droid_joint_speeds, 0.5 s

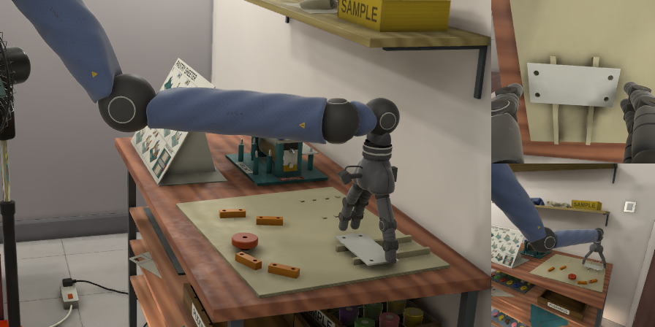R joints 17 29 59 61 -21 -94 -94, 488 -983 810, -1 0 -100, 62 78 -1, 152, tips 0 -92 177, 15 90 178, -15 91 178. Torso joints 931. Base. Camera -1007 -1558 1464, 82 49 -30, 52 -85 4

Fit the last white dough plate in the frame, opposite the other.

[-0.01, 0.01, -0.02, -0.08, 0.01, 0.08, 0.01, 0.00, 0.000, 0.000, 0.000, 0.000, 0.000, 0.000, 0.000, 0.000, 0.000, 0.000, 0.000, 0.000, 0.000]
